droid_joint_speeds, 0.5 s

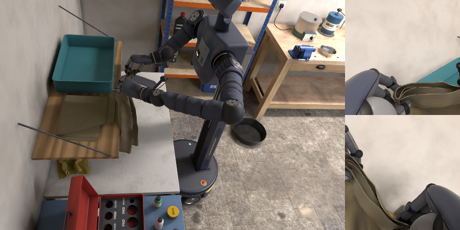R joints 40 2 -57 123 -25 -99 59, 514 44 1304, 59 15 -79, 81 -13 57, 0, tips 16 35 125, 21 51 126, 4 48 126, -12 47 122, -27 49 109. L joints 119 67 -130 115 19 3 94, 554 168 1322, 28 -58 -76, -73 38 -56, 0, tips 23 -55 118, 21 -71 125, 4 -42 123, -12 -55 122, -27 -87 110. Torso joints 935. Base. Camera 680 1120 2204, -26 -63 -73, -96 24 13

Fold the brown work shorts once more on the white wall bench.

[0.03, -0.14, -0.23, 0.17, -0.13, -0.46, 0.07, 1.00, 0.000, 0.000, 0.000, 0.000, 0.000, 0.000, 0.000, 0.000, 0.000, 0.000, 0.000, 0.000, 0.000, 0.000, 0.000, 0.52, -0.04, -0.48, -0.02, -0.67, 0.55, 0.70, 1.00, 0.000, 0.000, 0.000, 0.000, 0.000, 0.000, 0.000, 0.000, 0.000, 0.000, 0.000, 0.000, 0.000, 0.000, 0.000, 0.001, 0.000, 0.000, 0.000]
